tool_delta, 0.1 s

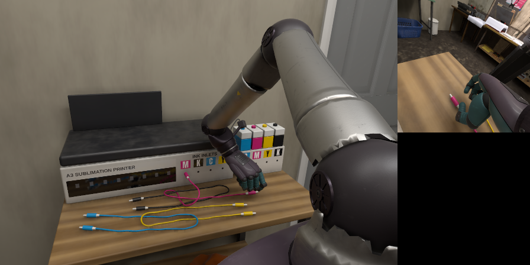R 174 464 739, 17 97 16, 68 0 -73, 12, tips 17 27 106, 17 66 108, 6 43 74, -10 41 66, -22 39 59. Base. Camera 1296, 1 35 94, 100 -2 0

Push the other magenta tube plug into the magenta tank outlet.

R505497522502501494502t500499500i500501500m500500499r500500499l500500500
